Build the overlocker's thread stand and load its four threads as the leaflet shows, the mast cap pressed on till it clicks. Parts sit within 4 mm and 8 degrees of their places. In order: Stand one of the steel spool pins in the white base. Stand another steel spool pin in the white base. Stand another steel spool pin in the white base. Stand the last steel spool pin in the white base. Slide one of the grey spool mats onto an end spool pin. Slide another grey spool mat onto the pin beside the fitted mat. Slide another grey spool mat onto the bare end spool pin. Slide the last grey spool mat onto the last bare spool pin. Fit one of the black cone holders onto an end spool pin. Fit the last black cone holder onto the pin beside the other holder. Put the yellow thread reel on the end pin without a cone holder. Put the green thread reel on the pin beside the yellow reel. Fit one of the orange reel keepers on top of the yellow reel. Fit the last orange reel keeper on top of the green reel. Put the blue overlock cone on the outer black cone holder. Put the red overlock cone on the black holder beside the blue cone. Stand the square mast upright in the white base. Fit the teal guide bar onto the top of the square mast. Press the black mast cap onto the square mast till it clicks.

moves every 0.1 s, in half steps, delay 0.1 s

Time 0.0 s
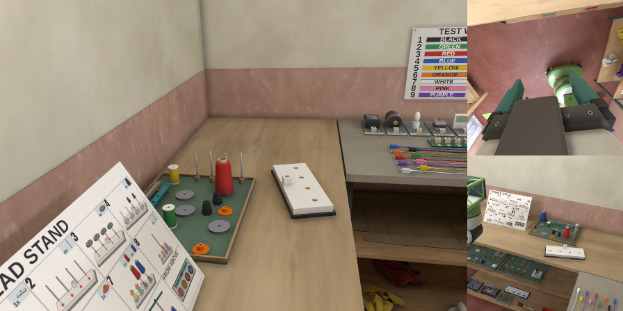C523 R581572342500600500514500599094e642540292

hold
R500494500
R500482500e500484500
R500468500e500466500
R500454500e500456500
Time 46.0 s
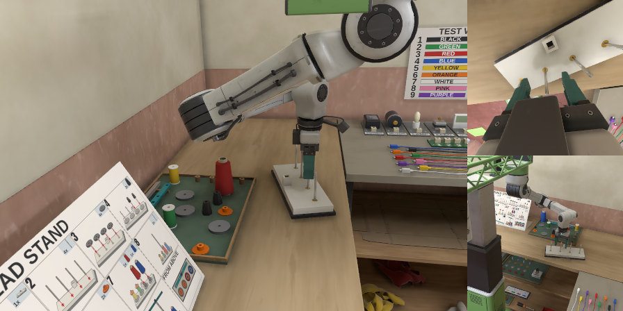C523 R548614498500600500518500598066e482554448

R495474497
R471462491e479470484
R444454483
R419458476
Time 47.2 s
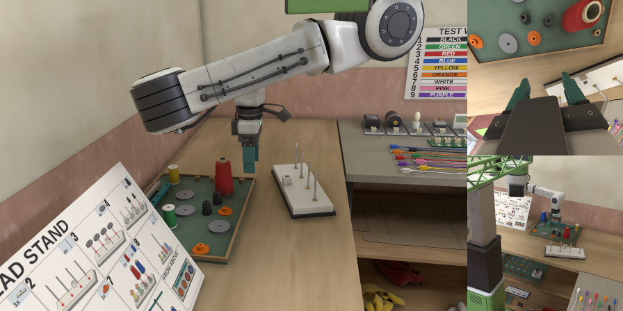C523 R503598476500600500518500598066e470534400

R426488431e517464405
R436496438
R447502447
R458510461
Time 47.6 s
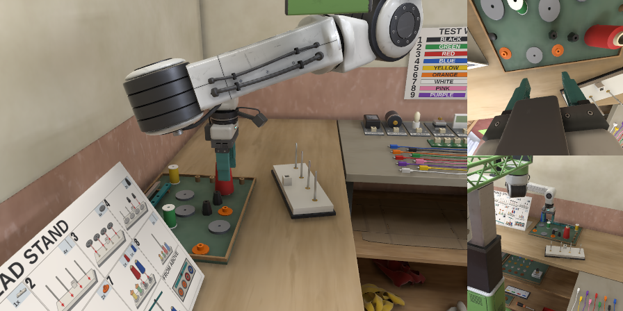C523 R490597464500600500518500598066e473529385

R469516471
R483518484
R493514492
R498508499
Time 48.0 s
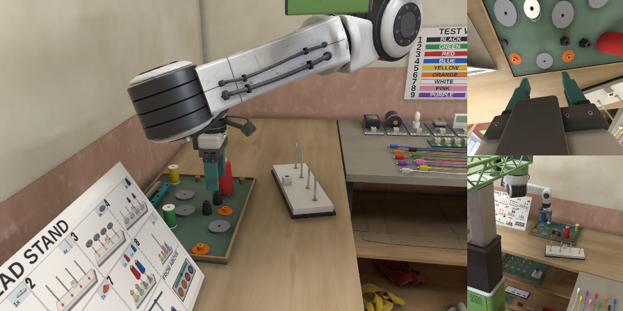C523 R485601459500600500518500598066e477529377

hold
hold
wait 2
R502512501
R504528500
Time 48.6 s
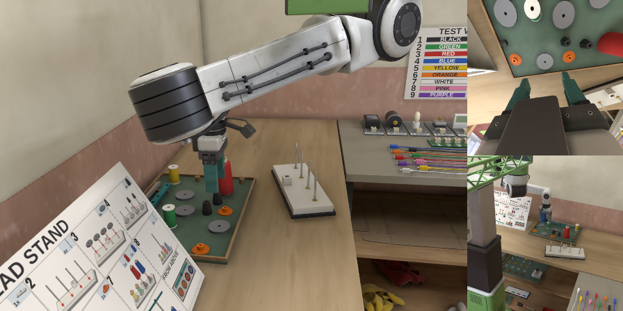C523 R484601459500600500518500598066e477530377

R504554500e505526509
R500576500e507536508
R500590500e511546509
R500592500e514550508
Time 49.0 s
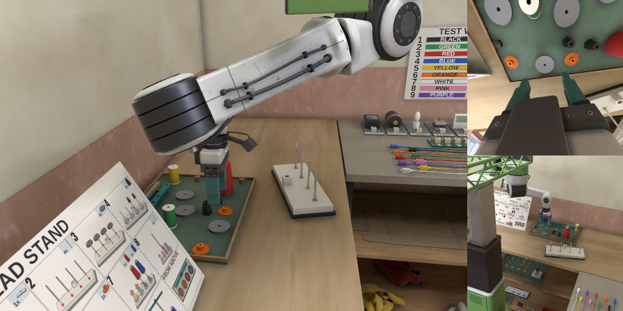C523 R485614459500600500518500598066e479537379

R500578500
R500562500
R500542500
R500524500
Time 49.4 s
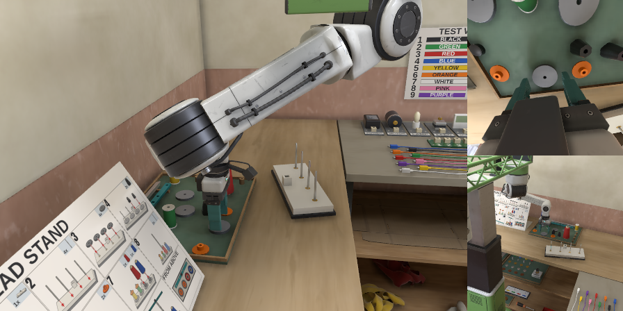C523 R485628459500600500518500598066e481544380

R502510501
hold
R500500500
hold
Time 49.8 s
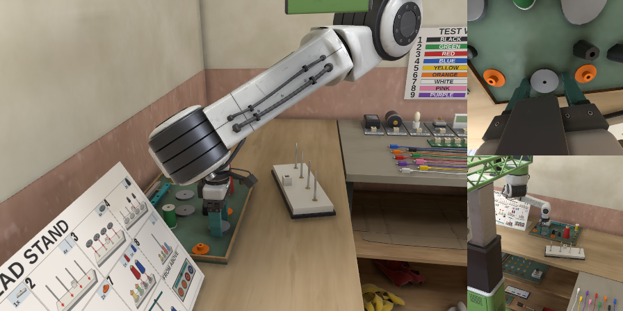C523 R485632459500600500518500598066e481546381

hold
R500498500500500500460
R500498500500500500460
R500500500500500500460
R500500500500500500460
R501500498500500500460
R501500498500500500490
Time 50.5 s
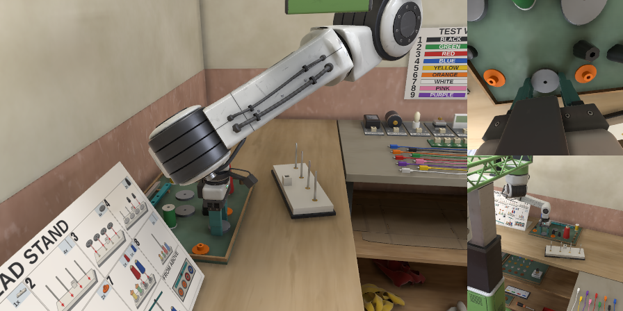C523 R485632459500600500518500598053e481546381

R500492500500500500490
R501480503500500500490
R509460513
R524444533e479480528
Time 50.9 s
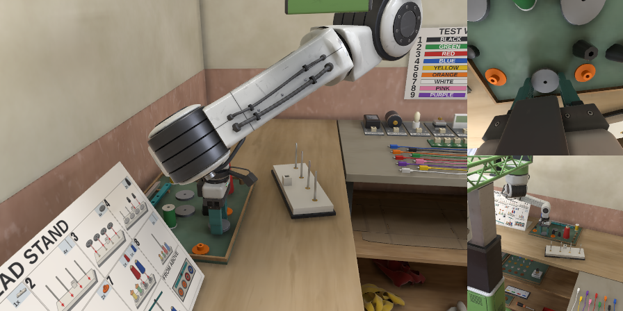C523 R485629459500600500518500598052e481544381

R539438555e470482552
R553444573
R563450579
R571452581
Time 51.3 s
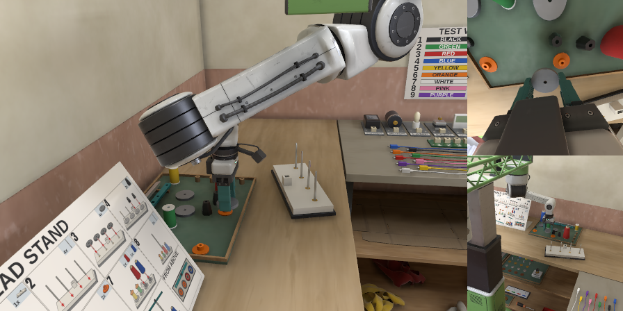C523 R492618469500600500518500598052e476542390

R572452579e481504604
R572452579e485498610
R572452577
R574452578
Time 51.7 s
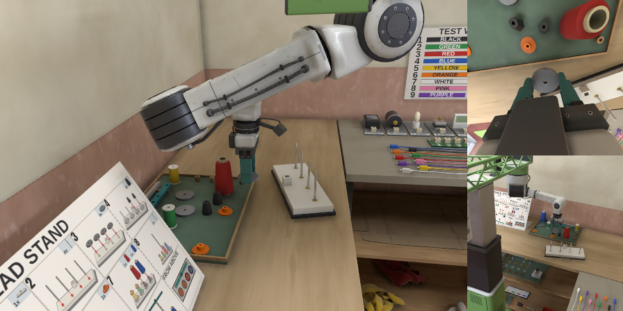C523 R509607488500600500518500598052e472544417

R575454576
R575454576e514492619
R573456575e521486617
R571458575e526484611
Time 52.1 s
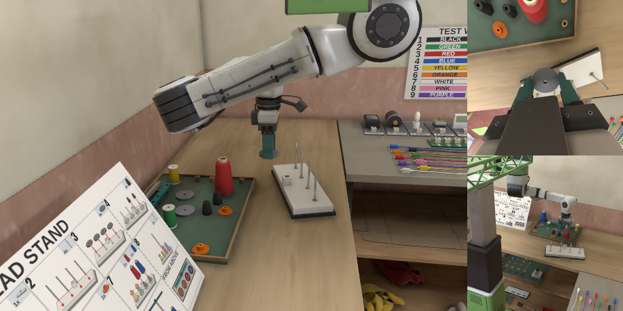C523 R524597504500600500518500598052e474543442

R568464568e531486600
R560472561e533488586
R549482551
R539492540
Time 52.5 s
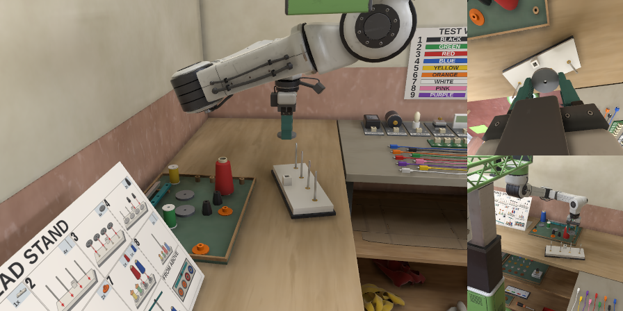C523 R537590518500600500518501598052e481540460

R529502529
R517508516
R506510507
hold
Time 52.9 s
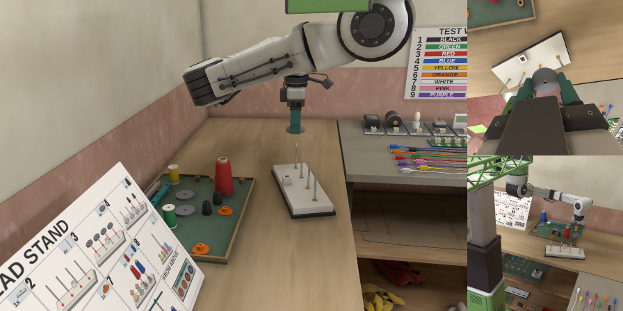C523 R543591523500600500518500598052e484541465

hold
hold
hold
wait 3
R504504511
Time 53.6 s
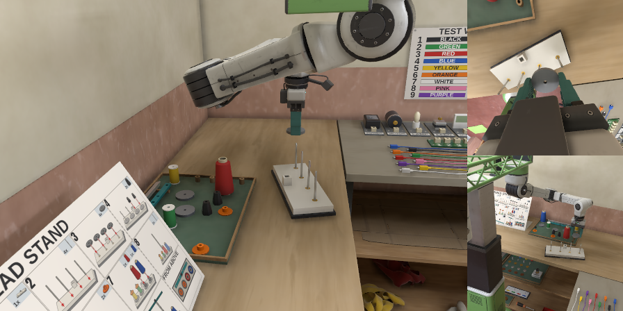C523 R542592523500600500518500598052e484541465

R506512525
R511526543
R512540552e525508531
R510546540
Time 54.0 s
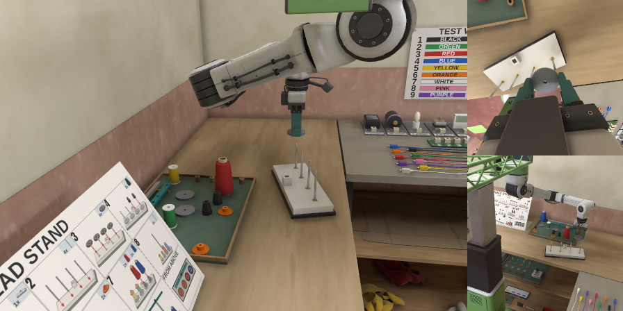C523 R544597531500600499518501598052e488542470

R507544523
R504534511
R500528504
R500528500
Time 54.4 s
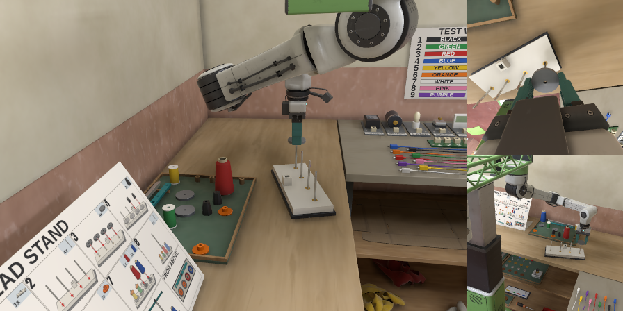C523 R545605534500600500518500598052e491546471

R501538498
R500554500e507520494
R500568500
R500570500
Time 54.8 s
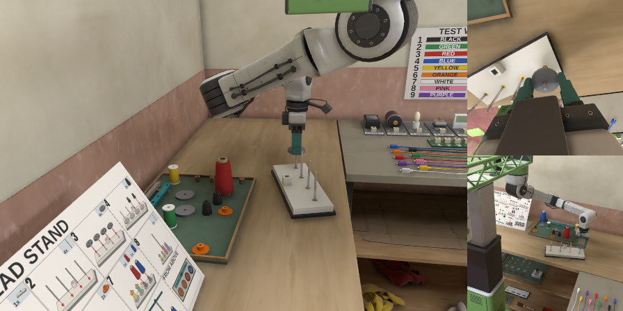C523 R545615534500600500518500598052e493550470

R501562498
R500544500
R500528500
hold
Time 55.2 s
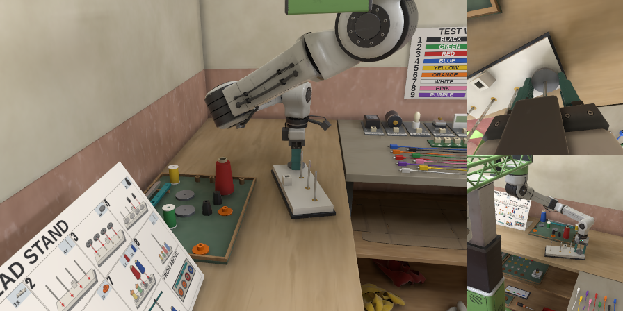C523 R545626534500600500518500598052e495555469

hold
hold
hold
R500500500500500500513
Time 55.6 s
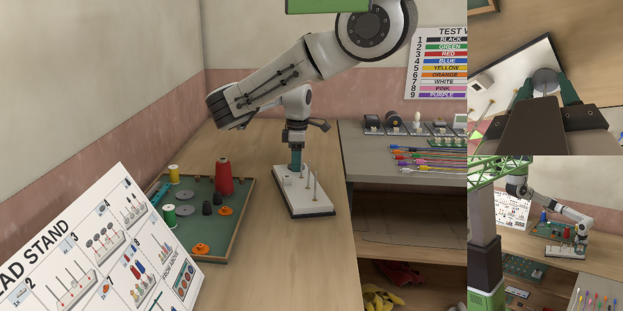C523 R545626534500600500518500598052e495556469

hold
hold
hold
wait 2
R500498500
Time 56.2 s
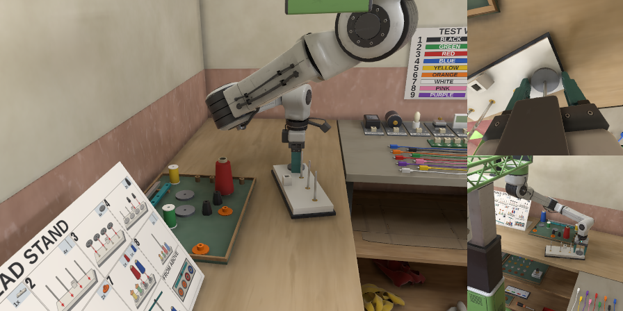C523 R545626534500600500518500598065e495556469

R500488500
R495474497e488482501
R472458489
R447450480
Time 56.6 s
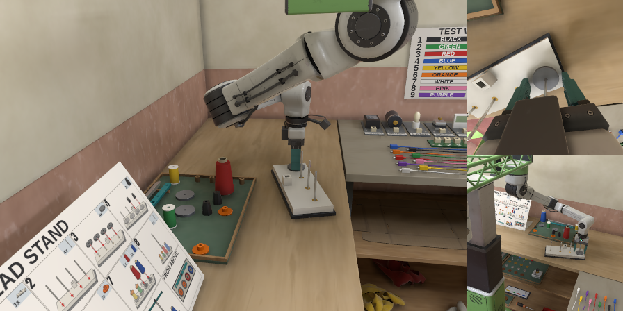C523 R543621533500600500518500598065e493553468

R424448474
R412452471e448468445
R405456467e449466439
R404460465e454470437
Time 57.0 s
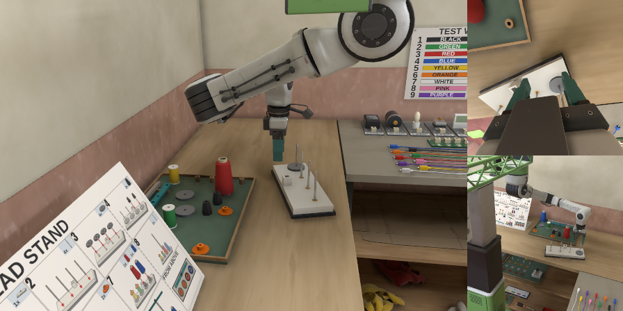C523 R525611527500600500518500598065e482547457

R402464464e459472435
R401464466
R401464466
R399464465
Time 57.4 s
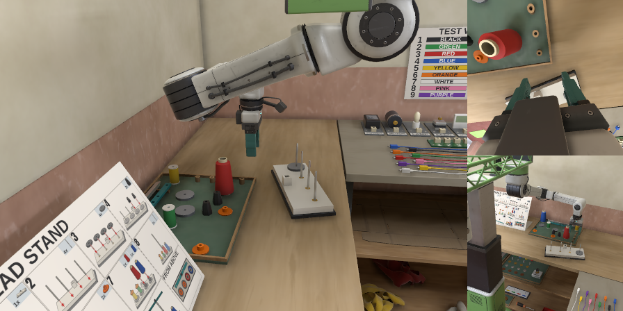C523 R505604520500600500518500598065e474541443

R399466465e476472443
R401466466e478466448
R399468465e481468450
R399472465e486474454
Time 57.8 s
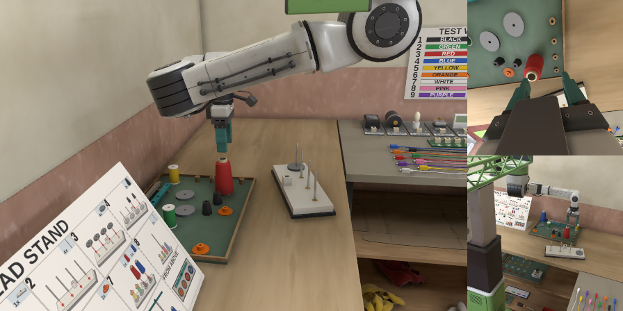C523 R484597512500600500518500598065e470535431

R401480466e490480460
R408488466
R419502471
R434514476
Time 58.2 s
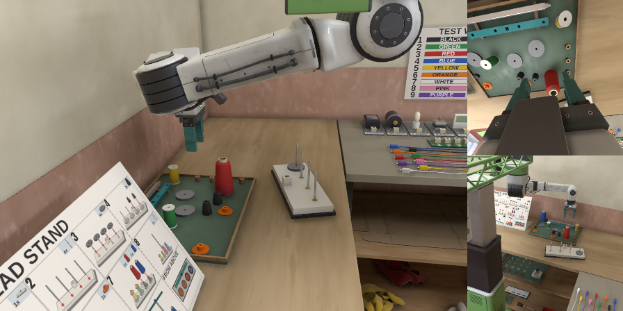C523 R466594506500600500518500598065e468532424

R457526484
R474532490
R488526497
R495516497
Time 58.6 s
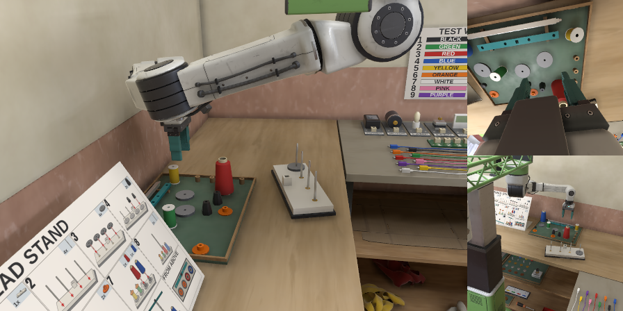C523 R458600503500600500518500598065e469535421

R500508500
hold
hold
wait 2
R502512501
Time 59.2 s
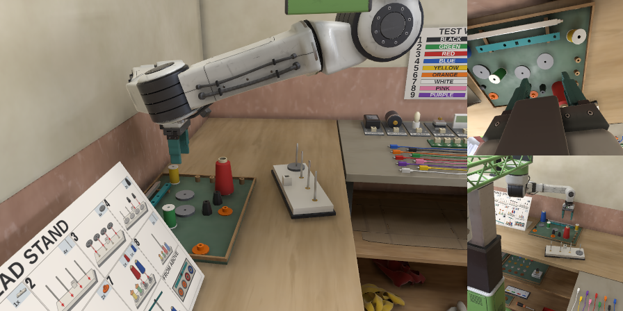C523 R458601503500600500518500598065e469536421

R504528502e502508505
R504554502e507522508
R502576501e511534509
R502592501
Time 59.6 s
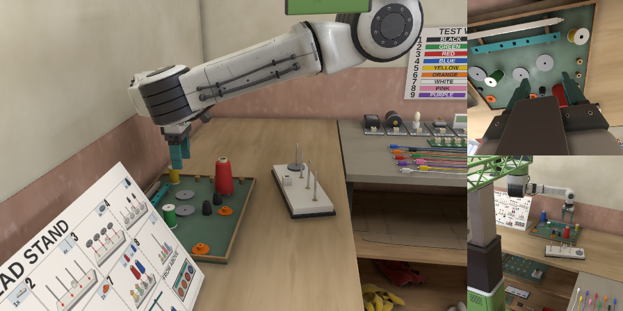C523 R458609503500600500518500598065e470540423

R500592500
R500578500
R501562498
R500542500
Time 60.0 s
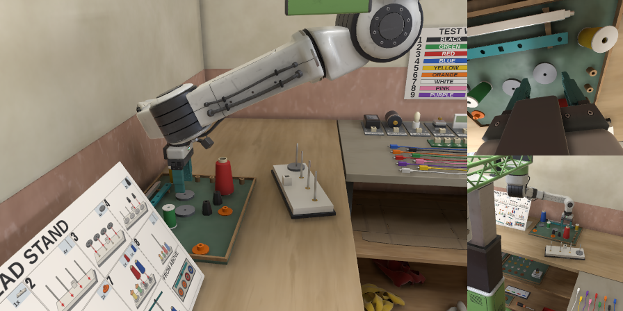C523 R458627503500600500518500598065e474549425

R500526500
hold
hold
R500498500
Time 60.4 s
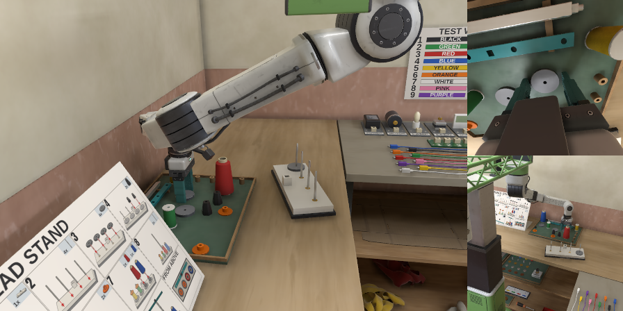C523 R458632503500600500518500598065e475551426

hold
hold
R500500500500500500460
R500500500500500500460
R500500500500500500460
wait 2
R502498501500500500460
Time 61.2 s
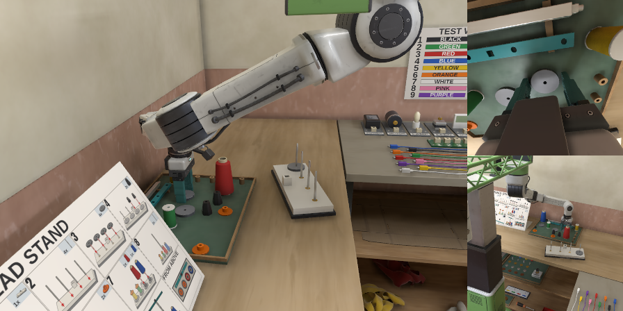C523 R458632503500600500518500598056e475551426

R502498501500500500460
R500498500500500500490
R500492500500500500490e496488500
R500480500500500500490
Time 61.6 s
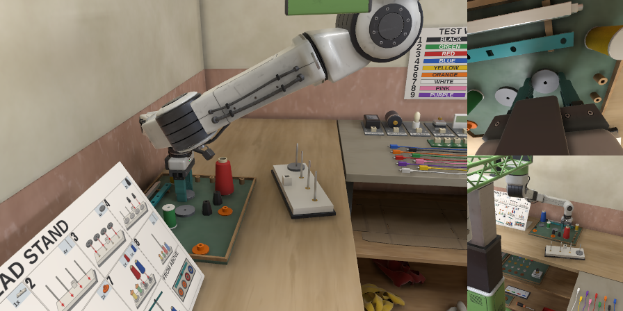C523 R458632503500600500518500598053e475550426

R504458500
R509430500
R520408500
R538400500e481454485
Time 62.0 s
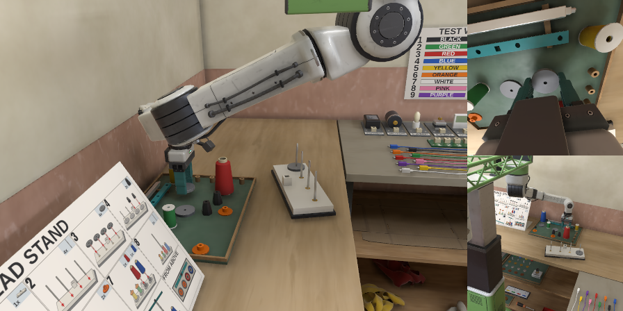C523 R459621504500600500518500598053e472544423

R555406499e483454490
R572414500
R587428502
R598444503
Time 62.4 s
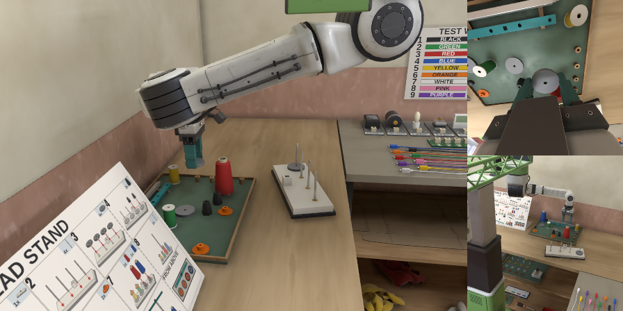C523 R470604504500600500518500598053e470538421

R605456502e498490519
R609466502e499492526
R612474501e502498534
R614480502e505504542
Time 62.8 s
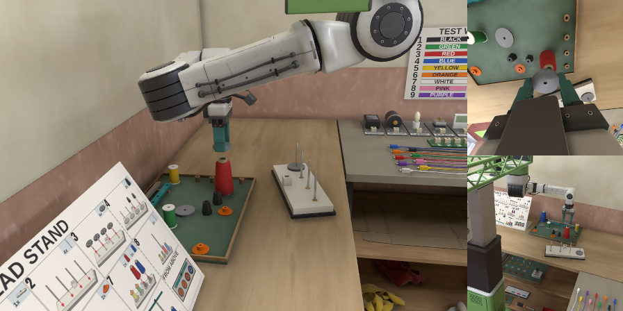C523 R494593504500600500518500598053e469535426

R614482502
R613484503
R611486503
R609488502e520508571
